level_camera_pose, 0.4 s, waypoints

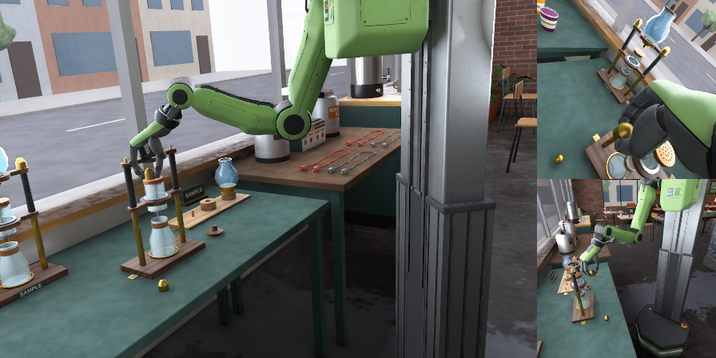R -329 291 1135, 0 100 -1, -100 0 9, 19, tips 15 28 124, 23 63 125, 6 61 126, -10 42 56. Base. Camera 595, -2 28 96, 100 7 0
R418573534500600499400500509019t500500500i500500500m500500500r500500500 B500500500

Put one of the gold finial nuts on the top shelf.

R406556541500600500402500519004t501515496i499493498m500492497
